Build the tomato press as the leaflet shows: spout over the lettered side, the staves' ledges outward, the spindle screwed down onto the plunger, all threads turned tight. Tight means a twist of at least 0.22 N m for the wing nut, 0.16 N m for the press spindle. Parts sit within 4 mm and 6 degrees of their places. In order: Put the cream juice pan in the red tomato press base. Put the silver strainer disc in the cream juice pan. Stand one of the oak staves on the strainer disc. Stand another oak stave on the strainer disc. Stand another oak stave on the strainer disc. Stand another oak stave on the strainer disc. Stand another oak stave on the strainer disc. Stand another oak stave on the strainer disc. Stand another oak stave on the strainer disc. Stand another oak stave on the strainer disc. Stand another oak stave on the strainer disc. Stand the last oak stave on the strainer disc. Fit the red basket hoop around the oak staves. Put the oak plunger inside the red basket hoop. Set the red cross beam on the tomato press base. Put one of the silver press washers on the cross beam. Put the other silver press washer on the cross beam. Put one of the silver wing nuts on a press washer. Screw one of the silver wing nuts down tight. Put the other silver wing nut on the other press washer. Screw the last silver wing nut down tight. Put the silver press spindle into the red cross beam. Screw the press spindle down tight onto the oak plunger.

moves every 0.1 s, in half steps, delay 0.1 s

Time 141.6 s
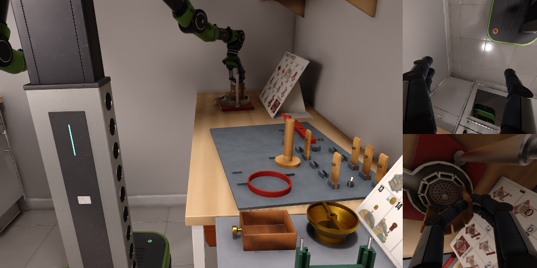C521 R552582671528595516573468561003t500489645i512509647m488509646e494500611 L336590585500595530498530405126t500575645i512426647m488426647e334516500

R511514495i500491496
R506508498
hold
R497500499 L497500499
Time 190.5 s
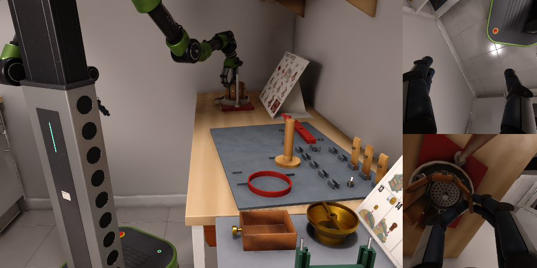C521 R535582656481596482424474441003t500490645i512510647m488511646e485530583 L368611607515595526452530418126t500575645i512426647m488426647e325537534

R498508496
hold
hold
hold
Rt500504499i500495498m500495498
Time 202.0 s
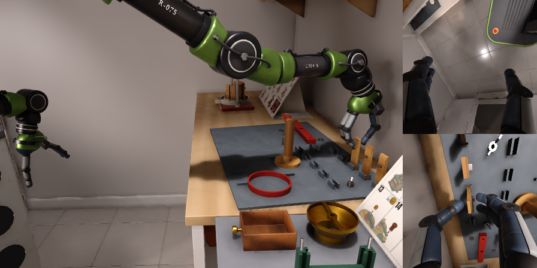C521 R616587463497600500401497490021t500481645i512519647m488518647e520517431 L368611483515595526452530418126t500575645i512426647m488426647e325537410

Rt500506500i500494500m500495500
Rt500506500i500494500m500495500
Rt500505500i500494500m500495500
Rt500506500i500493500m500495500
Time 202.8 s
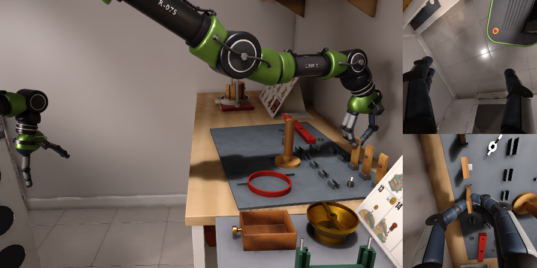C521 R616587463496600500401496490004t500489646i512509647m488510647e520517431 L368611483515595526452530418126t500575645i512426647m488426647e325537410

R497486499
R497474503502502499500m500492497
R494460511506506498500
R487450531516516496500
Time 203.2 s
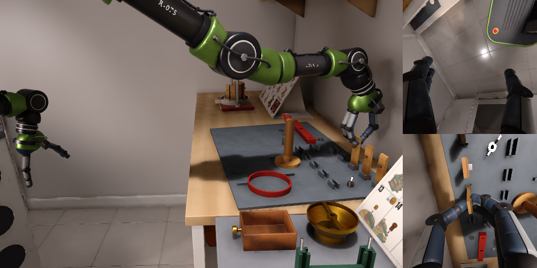C521 R616585463497600500400497491003t500489645i512509647m488510646e519518431 L368611483515595526452530418126t500575645i512426647m488426647e325537410

R478444557527530491500
R466440584537542491500
R454434608544548490500
R445428618543550495500
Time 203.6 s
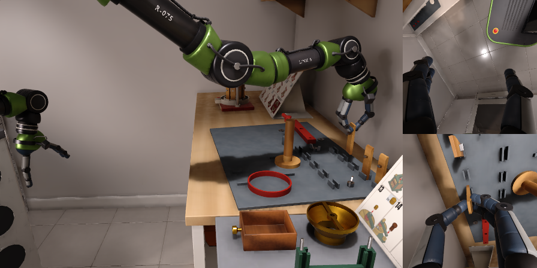C521 R613577472502599513400501505003t500490645i512509647m488510646e515523432 L368611483515595526452530418126t500575645i512426647m488426647e325537410

R437426624541550500500
R433426624535552507500
R427432626530554514500
R421446626526556520500
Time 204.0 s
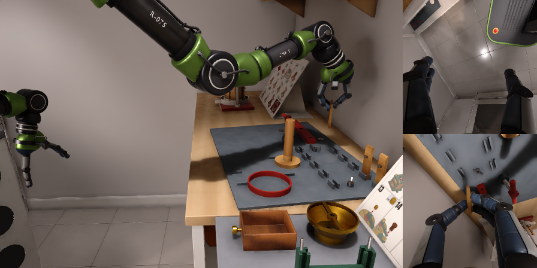C521 R604564493511593535406498535003t500490645i512509647m488510646e507528437 L368611483515595526452530418126t500575645i512426647m488426647e325537410

R414464627520560526500
R409490618515564535500
R403518610506568541500
R402548587499570544500
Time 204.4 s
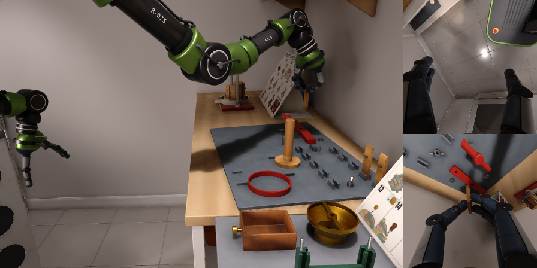C521 R588558518511589543430476567003t500490645i512509647m488510646e504521452 L368611483515595526452530418126t500575645i512426647m488426647e325537410

R406570561492568542500
R418572532488558538500
R437560511487542527500
R460540502492526516500
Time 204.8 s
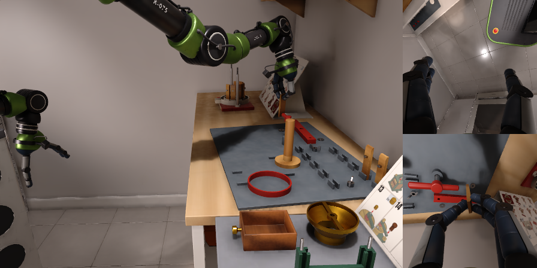C521 R573570528505593536467467589003t500490645i512509647m488510646e504512462 L368611483515595526452530418126t500575645i512426647m488426647e325537410

hold
R492506497
R497498497499500503500
hold
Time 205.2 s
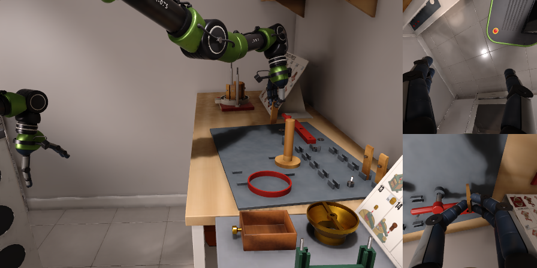C521 R569574528503594533476468592003t500490645i512509647m488510646e504511463 L368611483515595526452530418126t500575645i512426647m488426647e325537410

hold
hold
R497500499 L497496499
Re500488500 L497490499e502492499
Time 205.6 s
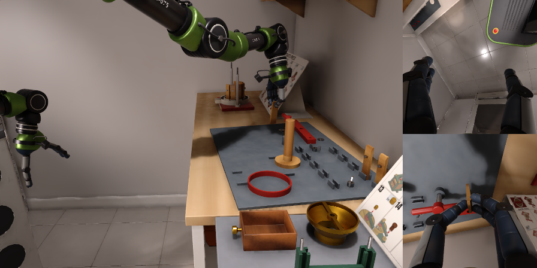C521 R569574528502594533476469592003t500490645i512509647m488510646e504510463 L368611483515595526452530418126t500575645i512426647m488426647e325537410

Re501476502 L499478498e502482504
Re503462503 L499470498e499470503
Re503454503 L499466498e501466502
Re504456505 L497470499e501468502
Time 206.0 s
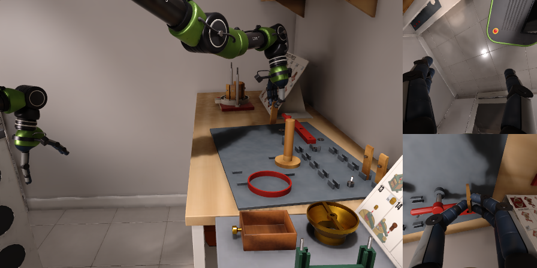C521 R569574528502594533476468592003t500490645i512509647m488510646e505507463 L368608483515595526452530418126t500575645i512426647m488426647e324534410

R498496496e503466503 L497478499e501476502
R499496498e500480500
Re500490500
hold
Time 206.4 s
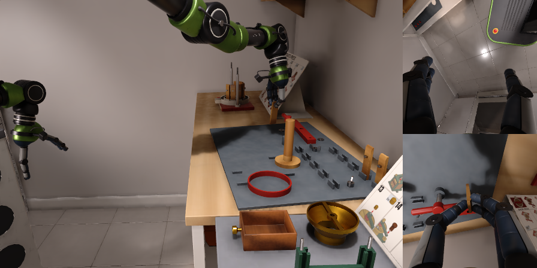C521 R569574528502594533476468592003t500490645i512509647m488510646e505501464 L367604483515595526452530418126t500575645i512426647m488426647e325530410

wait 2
R497496497
R498498494
R498498490 B502501501
R500498485502502499500 B503501502
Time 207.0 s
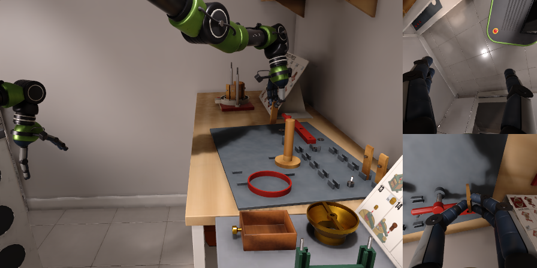C521 R569574528502594533476469592003t500490645i512509647m488510646e505501464 L367604483515595526452530418126t500575645i512426647m488426647e325530410

R501498482 B504502503
R503500477500502500500 B505502504
R505496472500502500500t500510496m500491496 B506503504
R505498465 B507503505
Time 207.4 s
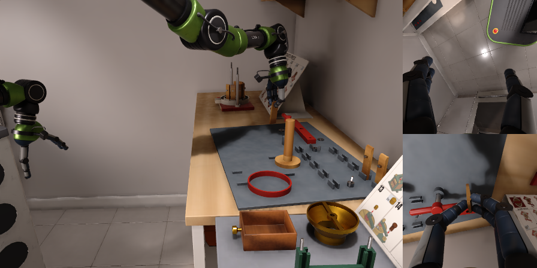C521 R569574529502594533476468592003t500490645i512509647m488510646e504505464 L367604485515595526453530417126t500575645i512426647m488426647e325530411

R506498463500502500500 B508503506
R506498458500504500500 B509504507
R507498456 B509504507
R509498449500504500500 B510505507
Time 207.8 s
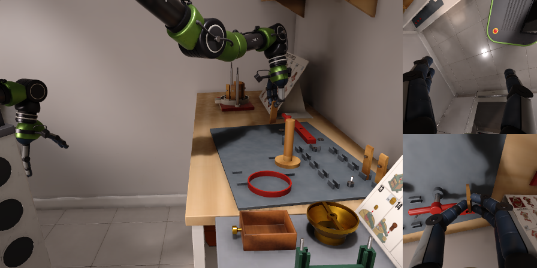C521 R569574529502594533476468592003t500490645i512509647m488510646e503512465 L366604489514595526454530416126t500575645i512426647m488426647e325530414

R508498447500504500500 B511505508
R510498442 B512505509
R509498440500504500500 B513505509
R512498436500504500500 B514506509
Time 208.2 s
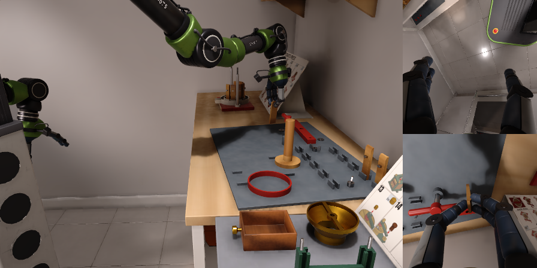C521 R569573529502594533476468592003t500490645i512509647m488510646e501516467 L365604493514595527456530415126t500575645i512426647m488426647e326530417

R513498434500506500500 B514507510
R513500432 B514507511
R513498427499506498500 B515506511
R512498426500506500500 B515506511
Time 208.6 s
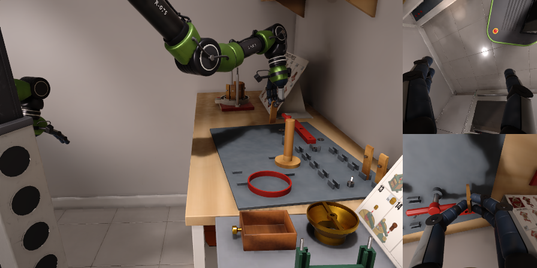C521 R569574530502594534476468592003t500490645i512509647m488510646e499524470 L363604499513595527459530414126t500575645i512426647m488426647e327530423

R516498424500506500500 L499498498 B515507511
R516498424500506500500 B516507511
R513498423 B516507511
R513498423498506501500 B516507512
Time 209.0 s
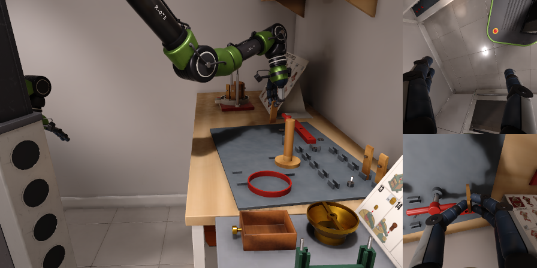C521 R569573530502594534476468592003t500490645i512509647m488510646e498527473 L362604505512595527461530413126t500575645i512426647m488426647e327530427

R515498422500506500500 B516508512
R514498420500506500500 L497500499 B516508512
R515498422500506500500 B516507511
R513498423 B516507511
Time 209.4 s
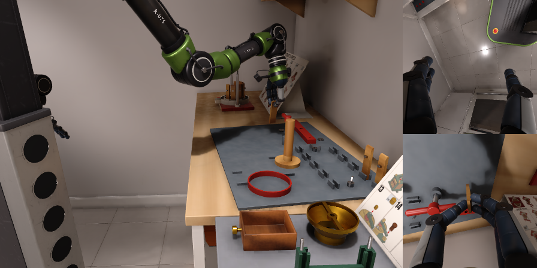C521 R569574530502594534476468592003t500490645i512509647m488510646e495532478 L359604512511595528465530411126t500575645i512426647m488426647e327530433

R516498424499506498500 B516507511
R514500425499506498500 B515507512
R513498427500506500500 B515506511
R511498428500506500500 B514506510
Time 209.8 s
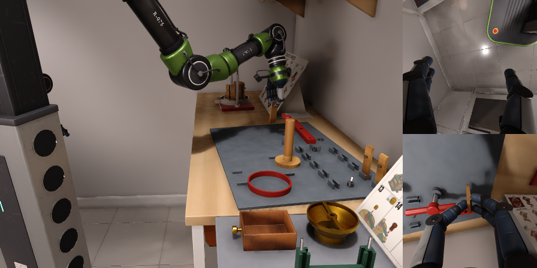C521 R569574531503594534476468592003t500490645i512509647m488510646e493534481 L357604517510595528468530410126t500575645i512426647m488426647e327530437

R513496432 B514506510
R512498434498504501500 B513506510
R511498439498504501500 B513506509
R510498442500504500500 B512506509
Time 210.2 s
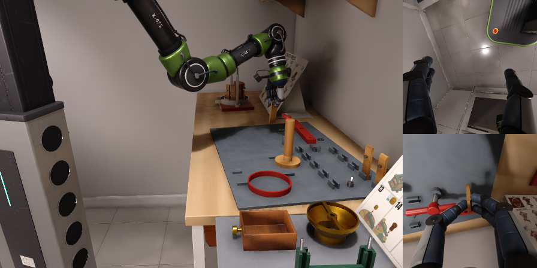C521 R569574530502594533476468592003t500490645i512509647m488510646e491536485 L354604522509595528470530409126t500575645i512426647m488426647e328530442

R509498444500504500500 B511505508
R508498447500504500500 B510504508
R510498450500504500500 B510504507
R509498455499504498500 B509504506
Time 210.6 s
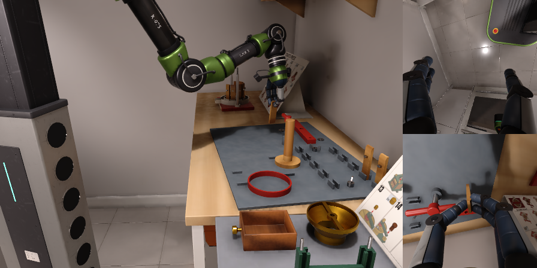C521 R569574530502594533476468592003t500490645i512509647m488510646e489538490 L352604527508595529473530409126t500575645i512426647m488426647e327530446

R507498460 B508504505
R505498465 B507503505
R502496469500502500500 B506503505
R502496473 B505502504
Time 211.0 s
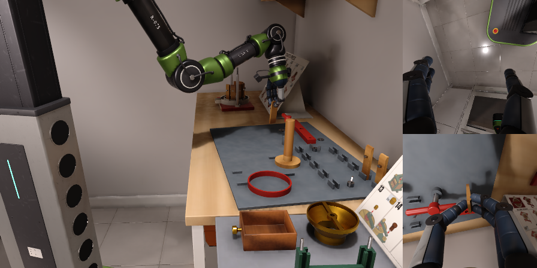C521 R569574530503594533476469592003t500490645i512509647m488510646e488538491 L351604530508595529474530408126t500575645i512426647m488426647e327530448

R501498478500502500500 B504502503
R502498484 B503501502
R500498489
R499498487
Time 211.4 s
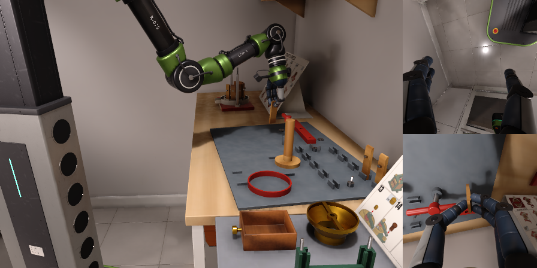C521 R569574530503594533476468592003t500490645i512509647m488510646e488539493 L350604531508595529474530408126t500575645i512426647m488426647e327530449

R499498481 B501500500
R500498478 B502500501
R500498480500502500500 B503501502
R499498483 B504501503
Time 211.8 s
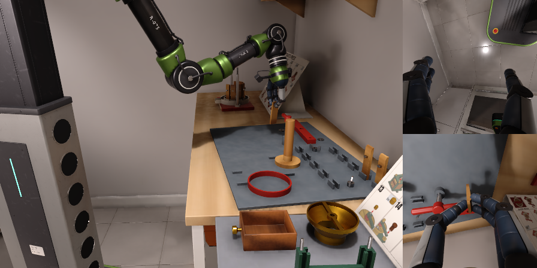C521 R569574528502594533476468592003t500490645i512509647m488510646e487539492 L350604531508595529475530408126t500575645i512426647m488426647e327530450

R500498478 B505501503
R500498474500502500500 B506501504
R501498467 B507501505
R500498463500504500500 B509501506
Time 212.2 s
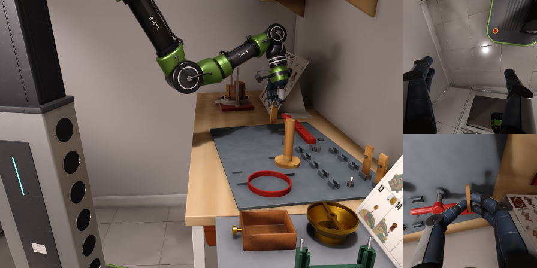C521 R569574528502594533476468592003t500490645i512509647m488510646e487540495 L349604533507595529476530408126t500575645i512426647m488426647e328530452

R499498457 B510501506
R500498454500504500500 B510502507
R503498449500504500500 B511502508
R503498445500504500500 B512502508
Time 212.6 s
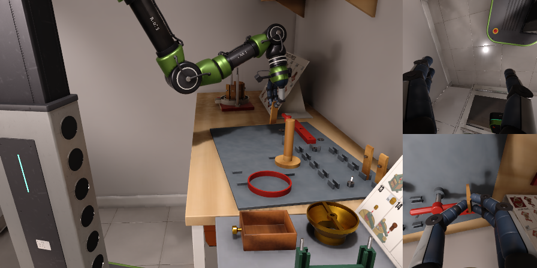C521 R569574529502594533476468592003t500490645i512509647m488510646e486540497 L349604536507595529477530407126t500575645i512426647m488426647e328530454

R501498441500504500500 B513502508
R502498438500504500500 B514502509
R503498434499504498500 B515502510
R502498432499506498500 B515502510
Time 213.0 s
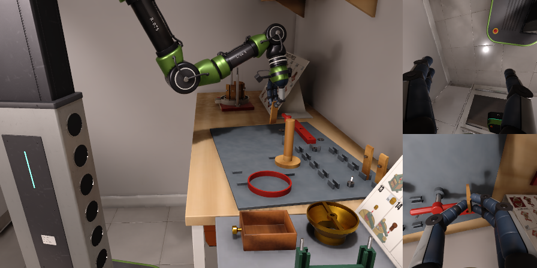C521 R569573529502594534476468592003t500490645i512509647m488510646e485541503 L348604542506595529480530407126t500575645i512426647m488426647e330530459

R503498429 B515503510
R504498427500506500500 B516503511
R503498425498506501500 B517503511
R502498423498506501500 B517502511
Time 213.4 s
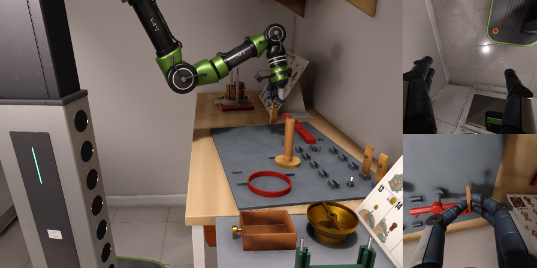C521 R569573529503594534476468592003t500490645i512509647m488510646e484542508 L346604547505595529483530406126t500575645i512426647m488426647e331530464

R502498423500506500500 B517503511
R504498422500506500500 B517503511
R504498420500506500500 B517503511
R502498421499506498500 B517502512
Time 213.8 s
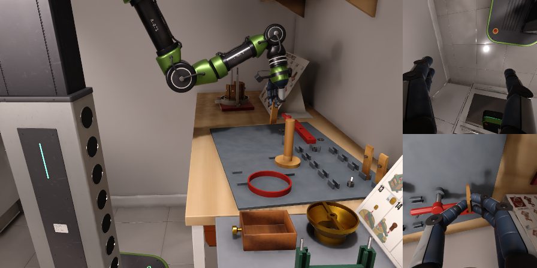C521 R569573528502594534477468592003t500490645i512509647m488510646e483543514 L344604553504595530486530406126t500575645i512426647m488426647e332530469

R504498420499506498500 B518503512
R504498420500506500500 B518503511
R502498423498506501500 B517503511
R501498426498506501500 B516502511
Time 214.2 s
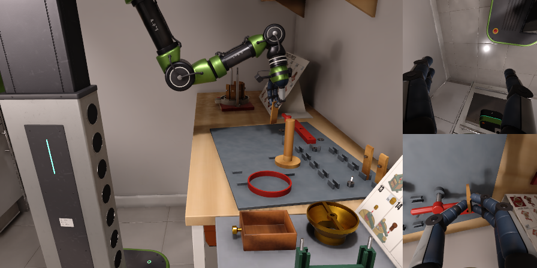C521 R569573528502594534477468592003t500490645i512509647m488510646e482543521 L342604559503595530489530405126t500575645i512426647m488426647e333530475

R503498425 B516503511
R503498425499506498500 B516503510
R503498429 B515502510
R501498435500506500500 B515502510
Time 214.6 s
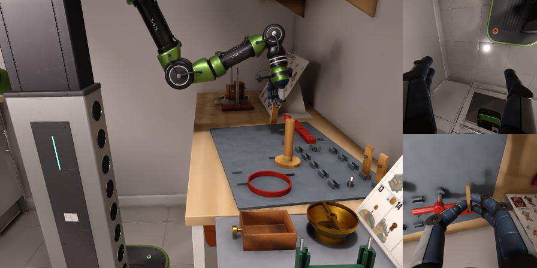C521 R569574528503594533477468592003t500490645i512509647m488510646e482543526 L340604563502595530492530405126t500575645i512426647m488426647e333530478

R502498436500504500500 B514502510
R502498438500506500500 B513502509
R502498443 B512502508
R501498445500504500500 B512502507
